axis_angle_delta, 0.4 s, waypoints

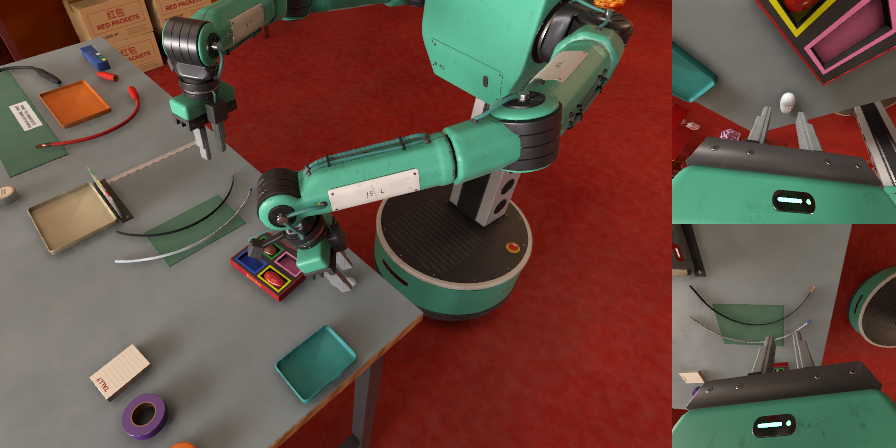R 793 -59 135, 7 2 -100, -96 -28 -7, 27. L 717 281 33, -37 27 -89, -61 -79 1, 38. Camera 987 644 652, -39 -56 -73, -82 58 -1

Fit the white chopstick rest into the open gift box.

right position: 0.0 0.1 0.0
left position: -0.3 -0.1 -1.9; rotation: 0.14 0.01 0.99 1.3
